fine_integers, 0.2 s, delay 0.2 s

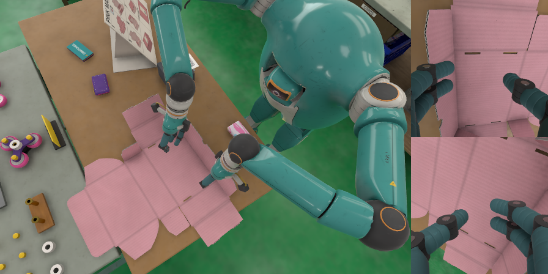R 549 -29 932, 29 14 -95, -85 -43 -32, 24, tips 0 -21 145, 12 20 147, -12 20 147. L 488 137 923, 19 -8 -98, 98 6 19, 55, tips 0 35 145, 12 -35 146, -12 -38 147. Base. Camera 653 271 1678, -26 -32 -91, -84 54 5
54924,-2921,93160,-24352,14999,-2543,2386,0,-2133,14533,1151,1968,14670,-1152,1957,14685,48797,13710,92254,20218,21401,1071,5481,0,3529,14533,1152,-3540,14637,-1151,-3786,14663,0,0,0

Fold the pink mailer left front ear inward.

57265,869,85610,-24233,14841,-2662,2457,0,-2158,14584,1152,2000,14680,-1152,1947,14691,41870,14655,90370,20502,21614,1130,5961,0,3915,14570,1152,-3734,14635,-1152,-3809,14657,7,6,0
